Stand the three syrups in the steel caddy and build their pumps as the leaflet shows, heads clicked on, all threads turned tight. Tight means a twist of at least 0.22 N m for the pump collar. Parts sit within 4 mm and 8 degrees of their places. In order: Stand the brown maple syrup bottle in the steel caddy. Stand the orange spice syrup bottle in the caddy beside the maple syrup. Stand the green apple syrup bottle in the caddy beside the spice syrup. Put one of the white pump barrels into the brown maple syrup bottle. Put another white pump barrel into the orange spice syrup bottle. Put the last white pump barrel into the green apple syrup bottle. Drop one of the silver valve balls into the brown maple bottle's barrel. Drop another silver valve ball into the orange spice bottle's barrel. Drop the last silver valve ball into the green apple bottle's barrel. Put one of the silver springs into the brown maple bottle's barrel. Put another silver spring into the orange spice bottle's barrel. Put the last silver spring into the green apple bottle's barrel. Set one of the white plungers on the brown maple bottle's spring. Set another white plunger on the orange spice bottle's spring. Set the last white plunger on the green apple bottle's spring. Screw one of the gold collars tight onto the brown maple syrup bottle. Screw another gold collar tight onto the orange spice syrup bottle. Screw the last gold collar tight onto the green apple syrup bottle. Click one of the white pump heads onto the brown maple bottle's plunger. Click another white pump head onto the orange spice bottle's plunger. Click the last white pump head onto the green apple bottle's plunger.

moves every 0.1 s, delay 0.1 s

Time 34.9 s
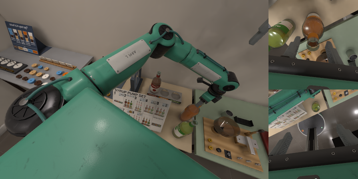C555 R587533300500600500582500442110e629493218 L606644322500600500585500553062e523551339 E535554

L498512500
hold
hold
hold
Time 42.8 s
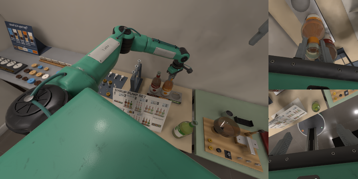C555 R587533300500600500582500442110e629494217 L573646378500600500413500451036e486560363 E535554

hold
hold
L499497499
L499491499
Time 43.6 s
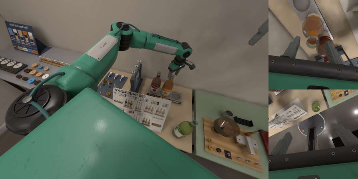C555 R587533300500600500582500442110e629494218 L573634377500600500413500451062e484555364 E535554

L501479479e503487499
L503491465e504493498
L505498452e508497497
L506498446e513494495
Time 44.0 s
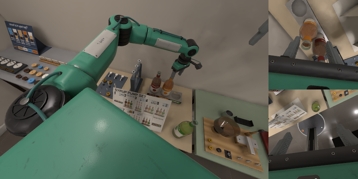C555 R587533300500600500582500442110e629494217 L574629363500600500413500451062e484550363 E535554

L506499442
L506500442
L506499442
L505500442e523500490
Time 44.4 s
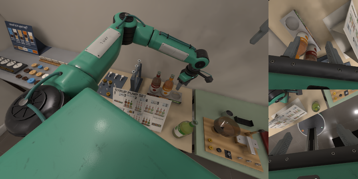C555 R587533300500600500582500442110e629494218 L578628339500600501413501451062e491548361 E535554

L505500441e525498488
L506500443e527498486
L506500443e528499484
L505499443
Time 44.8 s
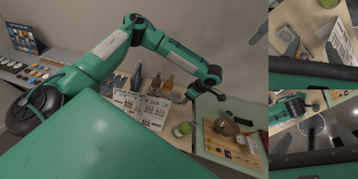C555 R587533300500600500582500442110e629494218 L581629313501600501413501451062e503546355 E535554

L505499445499500501500
L504499452
L502500463
L501500477
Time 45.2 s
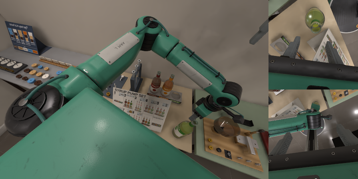C555 R587533300500600500582500442110e629494218 L583629293500600500413500451062e514547347 E535554

L500499488
hold
L498499499
hold
hold
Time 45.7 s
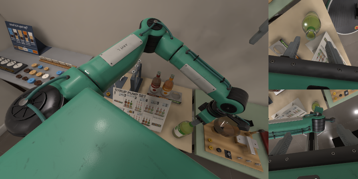C555 R587533300500600500582500442110e629494218 L584629290500600500413500451062e515547346 E535554

hold
hold
L499500501
hold
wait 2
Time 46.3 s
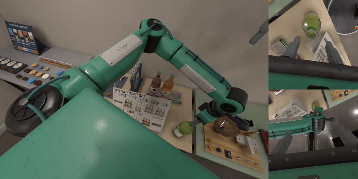C555 R587533300500600500582500442110e629494218 L584629290500600500413500451062e515548346 E535554

L501506501
L504513502e503506498
L503515502
L500515501
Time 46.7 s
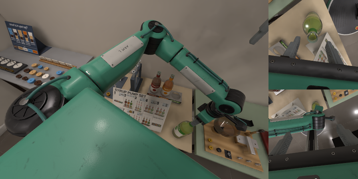C555 R587533300500600500582500442110e629494218 L585634291499600500413499451062e517550345 E535554

L498518500
L498521500
L499522499
L499521499
